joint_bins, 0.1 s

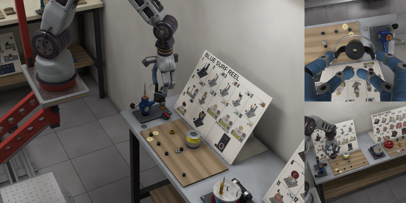R joints 47 22 115 0 42 -130, 575 -351 211, 0 -1 -100, 10 99 -1, 76, tips 19 -47 147, 18 45 147, -18 10 140, -18 -10 141. Torso joints 481. Base. Camera -119 -1538 1105, 39 72 -58, 88 -47 1

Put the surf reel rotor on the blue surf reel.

120 118 136 126 128 134 123 128 128 128 128 128 128 128 128 128 128 128 128 128 128 128 128
